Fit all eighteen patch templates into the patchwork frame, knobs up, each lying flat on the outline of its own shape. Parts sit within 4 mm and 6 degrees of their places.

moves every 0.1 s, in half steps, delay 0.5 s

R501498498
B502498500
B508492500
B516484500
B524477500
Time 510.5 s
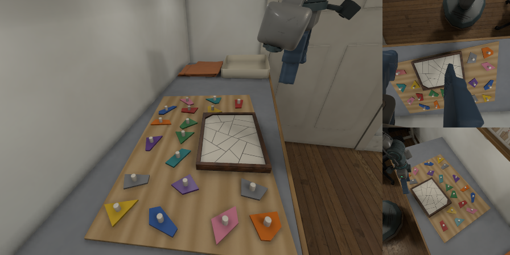C535 R558545352500600499441500419090e609416302

B531470499
B537465499
B542460500
B545457500
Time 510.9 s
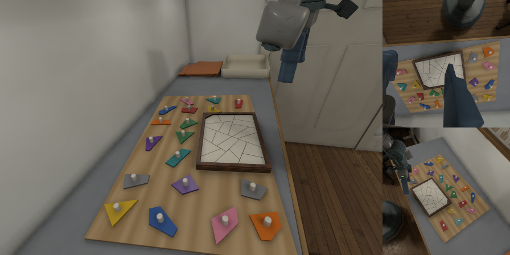C535 R557545358501600500441500419090e608417307

B547454499
B548454499
B547455500
B544457500
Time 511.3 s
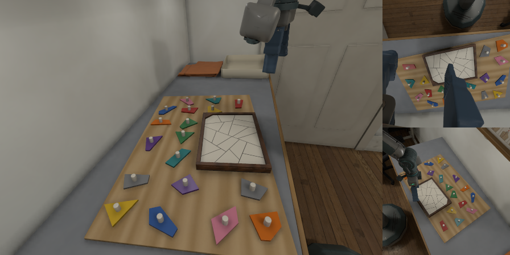C535 R553545381501600499441500419090e604417328

B540461499
B535466499
B529472500
B522479500
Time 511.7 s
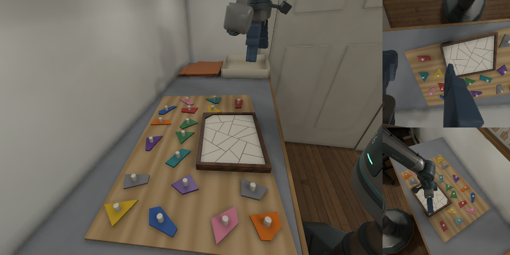C535 R548545407500600499441500419090e600416356

B515486500
hold
hold
hold
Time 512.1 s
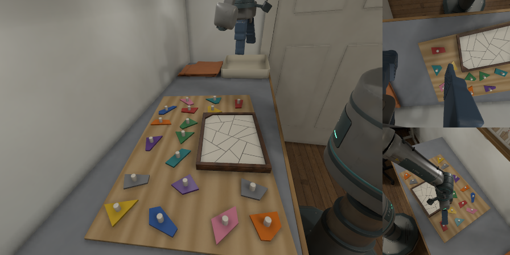C535 R545545428500600499441499419090e596416377

hold
hold
R500498484500498500460
R499498462500496500460
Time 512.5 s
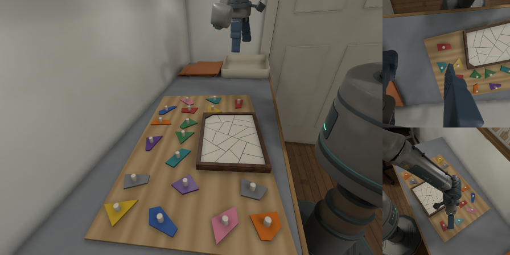C535 R544545433501600499441499419090e595416382

R497498438500492500460
R497498419500488500460
R497500398500484500462
R496502386500484500500
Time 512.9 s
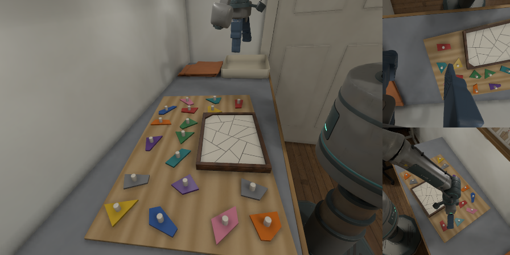C535 R544545432501600499441499419090e595416382

R496506381499484502500
R496508381499482502500
R495508383499482502500
R496510381497484501500
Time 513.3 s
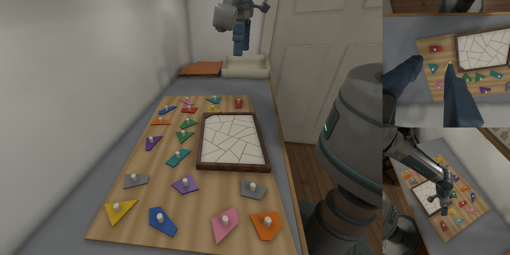C535 R543545415501600500448500414044e596412373

R496512381497484501500
R496514381497482501500
R496516381497482501500
R495518383497484501500
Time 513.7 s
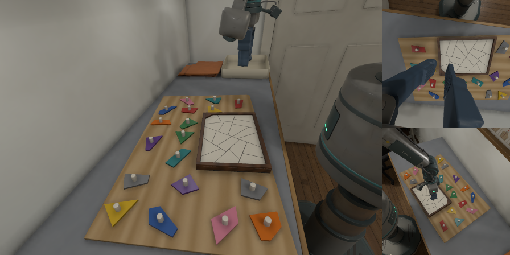C535 R542547389500600501460501408023e598409362

R496520381497484501500
R496520381497482501500
R496522381497482501500
R495524383497484501500
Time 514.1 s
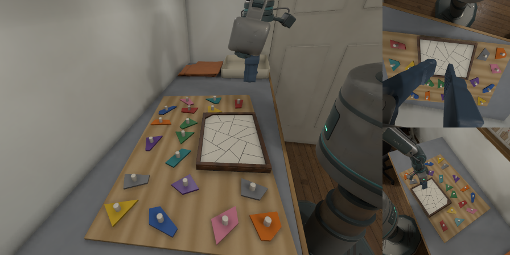C535 R541550364500600501472501404023e596408352

R495526383496484500500
R496528381496482500500
R496530381497482501500
R497530384497484501500
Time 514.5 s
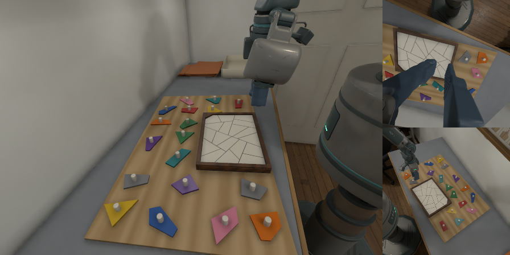C535 R540556335500600501486501401023e592410341

R498526401497486501500
R496520424497488501500
R497514450
R499508469496496500500
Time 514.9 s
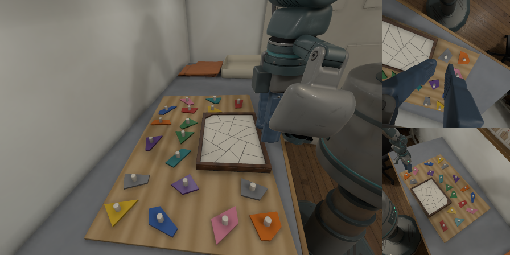C535 R539562312501600501498501400023e585415328

R501502487
hold
hold
R503498499
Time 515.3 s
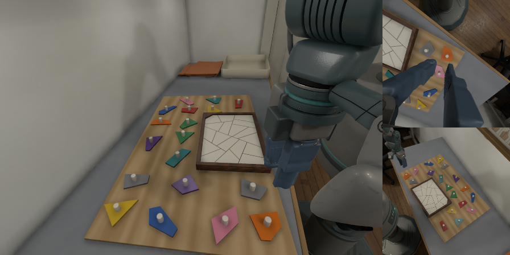C535 R538567295500600501506501400023e581420317

hold
hold
R504496500
hold
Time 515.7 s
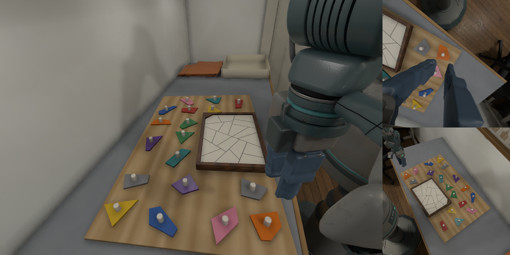C535 R538568293501600500507500400023e581420317

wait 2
R502502501
R502512501e499516497
R503528499e501532498
R504542500e499544497
